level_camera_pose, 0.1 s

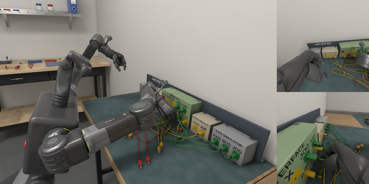R 218 489 892, 52 82 22, 40 0 -92, 0, tips 12 40 124, 16 55 126, 6 45 63, -10 43 56, -22 42 51. L -99 259 1101, 34 88 -33, -69 0 -72, 14, tips 15 -26 125, 15 -67 125, 6 -43 74, -10 -40 66, -21 -39 60. Base. Camera 531, 1 35 94, 100 -2 0
R555622473552582522540500408000t500500500i500500500m500500500r500500500l500500500 L475565525534588467431500428014t500500500i500500500m500500500r500500500l500500500 B500500500

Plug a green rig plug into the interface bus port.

R555622473553582523540500408000t506529487i506469485m500500501 L475565525534588467431499428014i500499500l500500499
